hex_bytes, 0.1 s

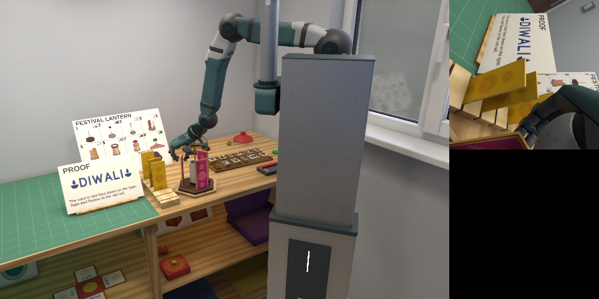R -195 583 1382, -5 93 37, -100 -6 1, 19, tips 15 30 125, 21 64 125, 4 64 125. Base. Camera 729, -1 37 93, 100 1 0

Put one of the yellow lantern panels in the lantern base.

7F68057EC800800800CC2800800800800800800800800800800800800
